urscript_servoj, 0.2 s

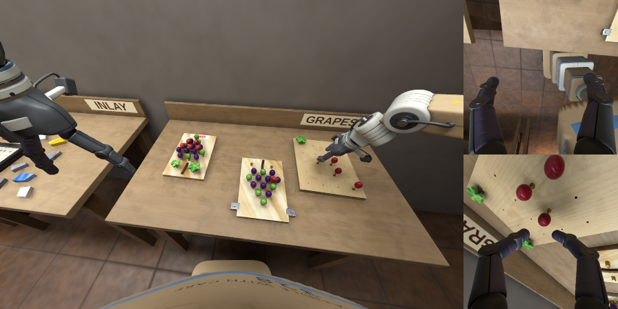R joints 105 50 -122 96 -49 -13 0, 516 -381 93, 46 -2 -89, -61 73 -32, 34, tips 0 -25 146, 0 25 147. L joints 155 40 -116 128 -76 48 -97, 274 269 321, 0 0 -100, 0 -100 0, 126, tips 0 75 146, 0 -74 147. Torso joints 541. Base. Camera 97 -2 558, 66 0 -75, -1 -100 0
servoj([1.8287, 0.8747, -2.1235, 1.6669, -0.8638, -0.2236, 0.0006]) # right
rq_move(187) # right
set_thumb([0.000, -0.025, 0.146]) # right
set_index([0.000, 0.025, 0.147]) # right
servoj([2.7000, 0.6956, -2.0173, 2.2264, -1.3281, 0.8432, -1.6995]) # left
rq_move(0) # left
set_thumb([0.000, 0.075, 0.146]) # left
set_index([0.000, -0.074, 0.147]) # left
set_torso([0.541])
set_base([0.000, 0.000, 0.0000])

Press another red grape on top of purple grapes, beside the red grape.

servoj([1.8267, 0.8744, -2.1430, 1.6452, -0.8374, -0.2175, -0.0180]) # right
servoj([2.7006, 0.6949, -2.0172, 2.2262, -1.3287, 0.8440, -1.6996]) # left
set_base([0.000, 0.000, 0.0004])
